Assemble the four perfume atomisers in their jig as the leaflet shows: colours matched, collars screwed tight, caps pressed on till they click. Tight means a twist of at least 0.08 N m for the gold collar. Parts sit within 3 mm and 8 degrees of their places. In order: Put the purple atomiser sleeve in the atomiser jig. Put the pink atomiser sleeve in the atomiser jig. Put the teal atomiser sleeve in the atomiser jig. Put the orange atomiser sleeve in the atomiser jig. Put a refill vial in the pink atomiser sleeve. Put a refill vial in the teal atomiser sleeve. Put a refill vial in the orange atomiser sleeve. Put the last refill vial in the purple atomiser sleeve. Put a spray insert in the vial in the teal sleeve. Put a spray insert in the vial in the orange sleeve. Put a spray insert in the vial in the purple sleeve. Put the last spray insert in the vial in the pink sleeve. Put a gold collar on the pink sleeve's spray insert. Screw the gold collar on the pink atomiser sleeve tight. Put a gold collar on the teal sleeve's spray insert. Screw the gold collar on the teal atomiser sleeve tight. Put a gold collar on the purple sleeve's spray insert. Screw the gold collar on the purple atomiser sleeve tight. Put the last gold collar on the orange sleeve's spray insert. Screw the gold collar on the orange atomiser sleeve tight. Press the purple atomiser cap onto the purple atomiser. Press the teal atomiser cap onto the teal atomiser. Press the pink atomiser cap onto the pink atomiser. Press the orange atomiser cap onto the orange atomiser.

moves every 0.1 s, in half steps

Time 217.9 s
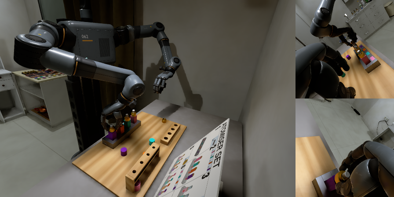C524 R462600386499600499400499496020t517528623i525566625m506564624r487540562e411518368 L518581456481594472550534580035t517480623i526427625m506428624r487460567e517493553

Rr500500497
hold
R500500500500506500500r500501497
R499500498500542500500
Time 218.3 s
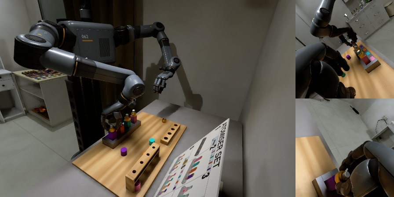C524 R462600386499600499400499502020t517528623i525566625m506564624r487541559e411518368 L518581456481594472550534580035t517480623i526427625m506428624r487460567e517493553

R497500499502584499500
R497500499502604499500r500501499e464504488
R497500499500608500500
R500500500500610500500
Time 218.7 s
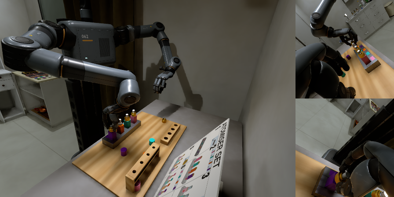C524 R461601386499600498429500571020t516528623i525565625m506564624r487542557e403519366 L518581456481594472550534580035t517480623i526427625m506428624r487460567e517493553

R500500500502610499500e431494483
R497500499502610499500
R497500499502608499500
R498500501501610497500e409476492
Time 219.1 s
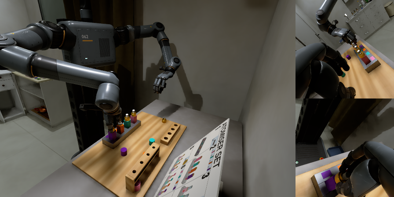C524 R461601386498600499505501600020t516528623i525565625m506564624r487542557e387518363 L518581456481594472550534580035t517480623i526427625m506428624r487460567e517493553

R498500501501608497500
R498500501502604499500
R498502501500596500500
R498502501499586498500
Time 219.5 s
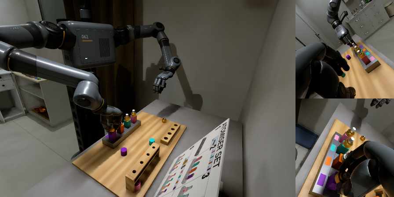C524 R461601386497600499572503569020t516528623i525565625m506564624r487542557e370511363 L518581456481594472550534580035t517480623i526427625m506428624r487460567e517493553

R498500501501574497500
R499500503501566497500e449518514
R498502505501564497500e445552521
R497500504499570498500e445572528
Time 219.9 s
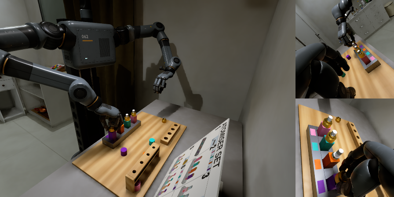C524 R461601387498600500597502525020t516528623i525565625m506563624r487542557e360515366 L518581456481594472550534580035t517480623i526427625m506428624r487460567e517493553

R499500503499574498500
R501502502499584498500
R501502502499596498500
R501500502499604498500
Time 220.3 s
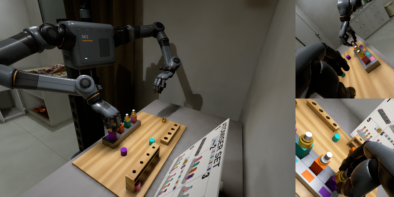C524 R461601387499600501591501459020t516528623i525565625m506563624r487542557e353532373 L518581456481594472550534580035t517480623i526427625m506428624r487460567e517493553

R503500501497608499500
R501500502497594499500t501506499i500497499m500497499
R501498502498552501500t500501500i500499500m500499500
R501498502498516501500t500499500i500501500m500501500
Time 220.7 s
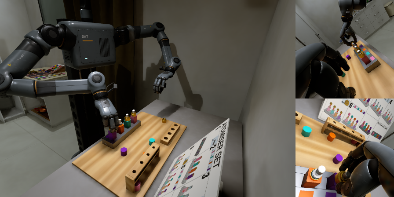C524 R462601387500600500558500418022t516527624i525566625m506564625r487542557e360551380 L519581456481594472550534580035t517480623i526427625m506428624r487460567e517493553

Rt500499500i500502500m500502500
Rt500498500i500503500m500502500
Rt500498500i500503500m500503500
Rt501496500i500505500m500506500r500499503
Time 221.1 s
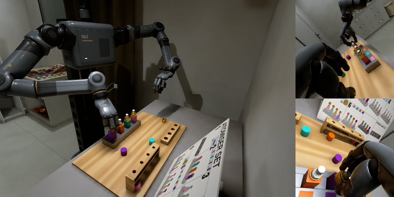C524 R462601387500600499557500418026t516525624i525568625m506566625r487542557e360551381 L518581456481594472550534580035t517480623i526427625m506428624r487460567e517493553

Rr500499505
Rr500499505
Rr500499506
R500498500500482500500
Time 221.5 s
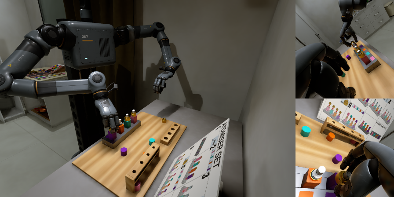C524 R462600387500600499559500419034t517522623i526572625m506572625r487540564e361551381 L518581456481594472550534580035t517480623i526427625m506428624r487460567e517493553

R500494500500440500500r500500503e464436472
R497492499500406500500
R497492499500392500500r500500501
R497494499502394499500
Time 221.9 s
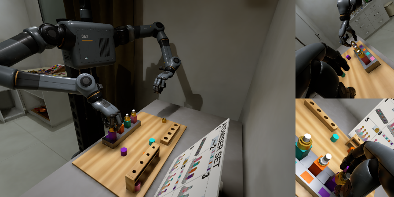C524 R461600387498600499597501476034t517522624i526572625m506572625r487540566e353534374 L518581456481594472550534580035t517480623i526427625m506428624r487460567e517493553

R499494498502408499500
R501496497502420499500
R501498497502424499500
R499498498500428500500
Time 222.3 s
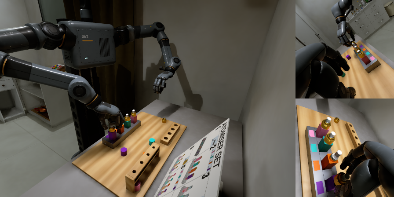C524 R461599386499600499593501536034t517522624i526572625m506572625r487540567e357517367 L518581456481594472550534580035t517480623i526427625m506428624r487460567e517493553

R499500498501430502500
R499500498501424502500
R501498502503414501500
R502496504503406501500
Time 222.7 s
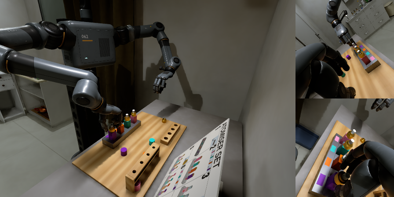C524 R461600386499600499557502582034t517522624i526572625m506572625r487540567e367515364 L518581456481594472550534580035t517480623i526427625m506428624r487460567e517493553

R502496504501396502500
R501500502501392502500e589528497
R501500502501388502500
R501498502499388503500
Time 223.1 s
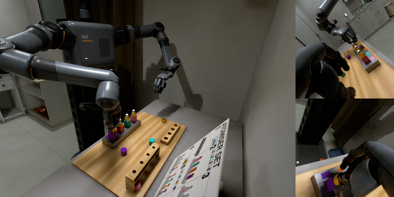C524 R461599386500600499479501598034t517522624i526572625m506572625r487540567e385521363 L518581456481594472550534580035t517480623i526427625m506428624r487460567e517493553

R502498499499390503500e589510513
R500500500499390503500
R501502502498390501500
R501506502498390501500e556498515
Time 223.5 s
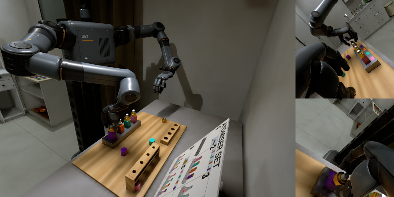C524 R461599386500600500414500551034t517522624i526572625m506572625r487540567e402523366 L518581456481594472550534580035t517480623i526427625m506428624r487460567e517493553

R501508502498390501500e556470511
R501506502498400501500t500503500i500496500m500497500e545462507
R500504500496440502500t500505500i500495500m500495500
R498502501i500495500m500495500
